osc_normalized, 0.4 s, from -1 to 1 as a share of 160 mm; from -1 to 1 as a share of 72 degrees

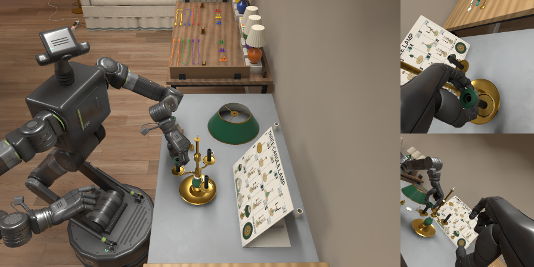R 329 -372 343, 35 54 -77, 42 64 64, 37, tips 15 11 113, 15 83 114, 6 44 74, -10 40 66, -21 39 59. L 458 2 200, -1 -2 -100, -92 40 0, 28, tips 16 -24 124, 24 -67 125, 6 -67 125, -10 -43 56, -22 -42 51. Base. Camera 843 -809 1197, -24 69 -69, 94 33 0

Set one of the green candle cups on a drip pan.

[0.000, 0.000, 0.000, 0.000, 0.000, 0.000, 0.23, 0.000, 0.000, 0.000, 0.000, 0.000, 0.000, 0.000, 0.000, 0.000, 0.000, 0.000, 0.000, 0.000, 0.000, 0.000, 0.001, 0.003, -0.173, 0.000, 0.000, 0.000, 0.74, 0.000, 0.000, 0.000, 0.000, 0.000, 0.000, 0.000, 0.000, 0.000, 0.000, 0.000, 0.000, 0.000, 0.000, 0.000, 0.000, 0.000, 0.000]
